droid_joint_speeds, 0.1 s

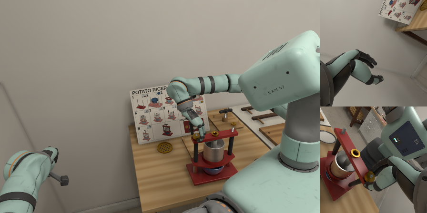R joints 94 39 -72 86 -99 132 24, 404 -64 226, 0 0 -100, -100 1 0, 34, tips 13 16 104, 18 62 105, 3 63 105. L joints 14 93 0 106 94 -47 5, 521 443 271, 40 17 -90, -84 47 -28, 34, tips 12 -16 104, 18 -63 105, 4 -63 105. Torso joints 260. Base. Camera -83 376 745, 75 -44 -50, -54 -84 -7

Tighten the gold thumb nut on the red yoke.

[0.01, -0.02, 0.00, -0.01, 0.00, 0.00, 0.01, 0.59, 0.000, 0.000, 0.000, 0.000, 0.000, 0.000, 0.000, 0.000, 0.000, -0.02, -0.01, 0.01, -0.01, 0.01, 0.01, -0.03, 0.58, 0.000, 0.000, 0.000, 0.000, 0.000, 0.000, 0.000, 0.000, 0.000, 0.000, 0.000, 0.000, 0.00]
